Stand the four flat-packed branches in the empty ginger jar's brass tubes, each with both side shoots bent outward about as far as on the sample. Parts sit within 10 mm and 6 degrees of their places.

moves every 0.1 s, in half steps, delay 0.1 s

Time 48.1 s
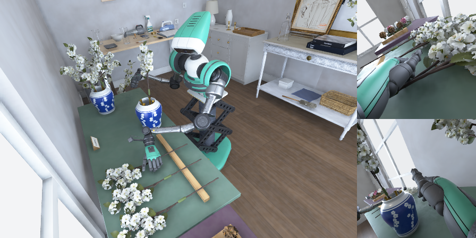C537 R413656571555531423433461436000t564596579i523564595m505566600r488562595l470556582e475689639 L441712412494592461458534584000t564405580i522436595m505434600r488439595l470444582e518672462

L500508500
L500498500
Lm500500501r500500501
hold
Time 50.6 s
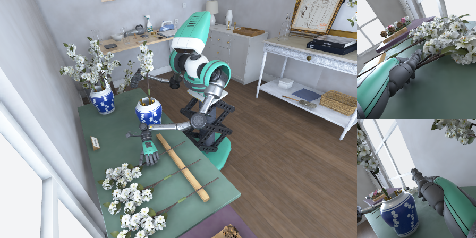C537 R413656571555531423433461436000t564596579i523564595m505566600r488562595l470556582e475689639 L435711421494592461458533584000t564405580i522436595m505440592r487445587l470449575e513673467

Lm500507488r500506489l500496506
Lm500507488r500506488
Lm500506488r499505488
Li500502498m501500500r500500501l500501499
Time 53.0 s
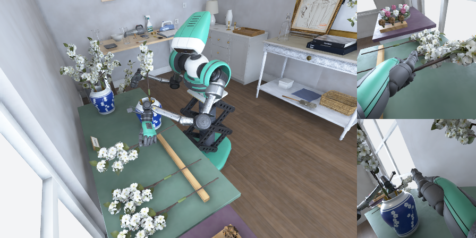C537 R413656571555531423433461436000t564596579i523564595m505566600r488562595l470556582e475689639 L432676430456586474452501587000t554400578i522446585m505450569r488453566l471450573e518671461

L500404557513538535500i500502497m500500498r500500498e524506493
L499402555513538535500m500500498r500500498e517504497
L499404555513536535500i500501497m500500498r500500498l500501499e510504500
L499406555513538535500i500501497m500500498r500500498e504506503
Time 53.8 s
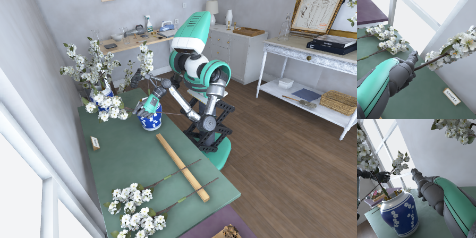C537 R413656571555531423433461436000t564596579i523564595m505566600r488562595l470556582e475689639 L429637455418554522509475596000t554400578i522448580m505451564r488454563l471452572e523672460

L495416556513538535500m500500498l500500499
L495420556513538537500i500501497m500500498r500500498
L493420556513538537500m500500498
L493420556513536537500i500501497m500500498r500500498l500500499
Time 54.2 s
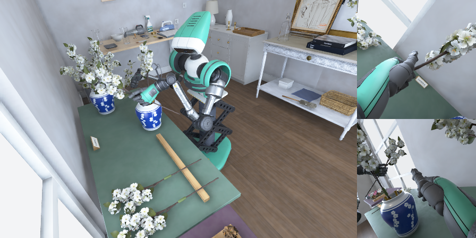C537 R413656571555531423433461436000t564596579i523564595m505566600r488562595l470556582e475689639 L428619468417530548540473587000t554400578i522448577m505451563r488455561l471453571e518674464

L493422556513536535500m500499498
L491426555513538535500i500501497m500499498r500500498
L490426557513538537500m500499498l500500499e479494512
L490426557513536537500i500501498r500499498e485490503
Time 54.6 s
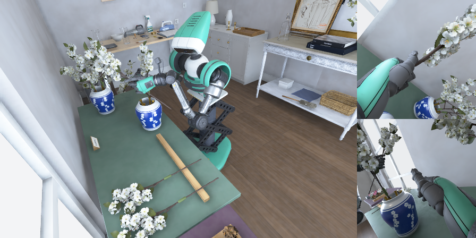C537 R413656571555531423433461436000t564596579i523564595m505566600r488562595l470556582e475689639 L426602480429505570568479571000t554400578i522449574m505452561r488456559l471453570e511674470

L492426560513536537500i500500498m500499497r499500498e484486497
L490428559513538535500i500500498l500500499e480482498
L487430563512538533500i500500498r500499498e480474490
L482434570512540531500i500500498m500499497r500499498e476466489
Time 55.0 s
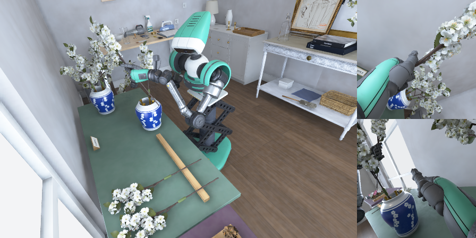C537 R413656571555531423433461436000t564596579i523564595m505566600r488562595l470556582e475689639 L425586493451483585587494549000t554400578i522449572m505453560r488456557l471453569e508671469

L474450587512542523500i500500498l500500499e469462492
L463472603509544508500i500500498r500499498e465452493
L455496611503542495500i500500498m500499497e464448497
L455512607501538486500i500500498l500500499e468446496
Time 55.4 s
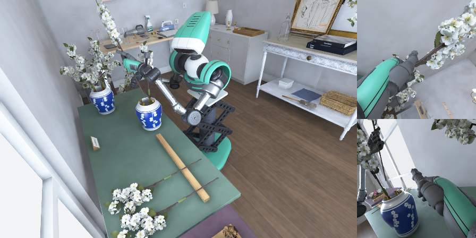C537 R413656571555531423433461436000t564596579i523564595m505566600r488562595l470556582e474689639 L421576510482470594598505521000t554400578i522449570m505453558r488456556l471453568e501663467

L461522592497532483500i500500498r500499498e475448495
L466522575497524485500i500500498m500499497e479452494
L477516550496516489500i500500498l500500499e485464495
L489508524i500500498r500499498e493482496
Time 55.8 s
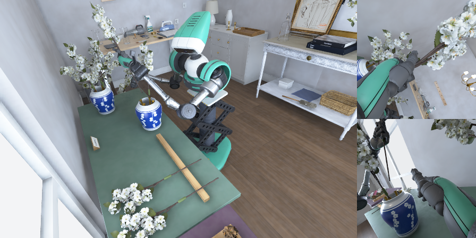C537 R413656571555531423433461436000t564596579i523564595m505566600r488562595l470556582e475689639 L413578529501471596600496498000t554400578i523449567m505454557r488456554l471453567e495652467

L499502506i500500498m500499497
Li500500498l500500499
Lr499499498
Li500500498m500499498
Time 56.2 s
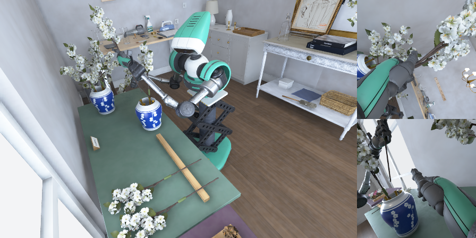C537 R413656571555531423433461436000t564596579i523564595m505566600r488562595l470556582e474689639 L412579532503471596600493495000t554400578i523449565m505455555r488457553l471453566e494650467

L500502500m500499498l500500499
L502512500495502505500r500499499
L505522503490502508500
L509530506485504511500m500499499r500500499
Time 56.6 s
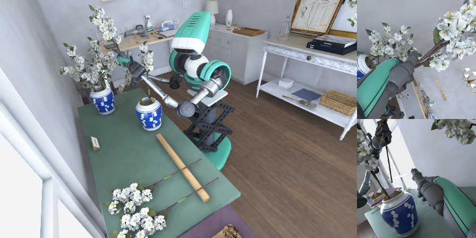C537 R413656571555531423433461436000t564596579i523564595m505566600r488562595l470556582e474689639 L412581532504473596600494494000t554400578i523449564m505455554r487457551l471452565e495651467

L509534506483504513500
L507534504485504513500
L508530502487502512500
L506518501493502507500
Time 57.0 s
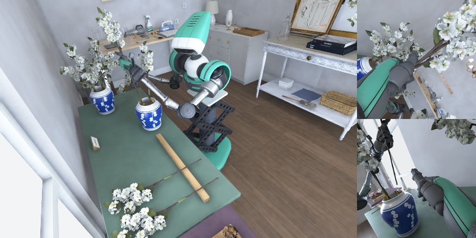C537 R413656571555531423433461436000t564596579i523564595m505566600r488562595l470556582e474689639 L413588533508483598600501492000t554400578i523449564m505455553r487458551l471453564e495653468

hold
Lm500500499
hold
hold
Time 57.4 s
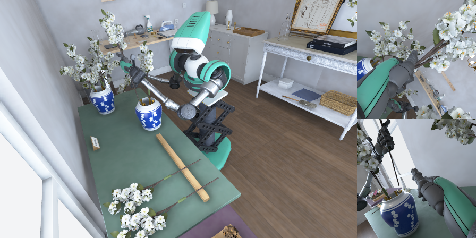C537 R413656571555531423433461436000t564596579i523564595m505566600r488562595l470556582e474689639 L414590534509487599600504491000t554400578i523449564m505456553r487458551l471453564e496655468

L500498500
R503490496504502499500 L500502500t501501500
R507476487515504495500 L502510502500500498500
R512460480526506491500 L502514502501500496500
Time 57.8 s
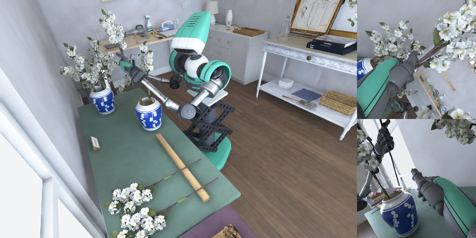C537 R413655571555532423433462436000t564596579i523564595m505566600r488562595l470556582e474689639 L414591534509487599600504491000t555400578i523449564m505456553r487458551l471453564e496655468

R516448473533508486500
R519440469538510485500
R519434465540510484500
R519434465540510484500
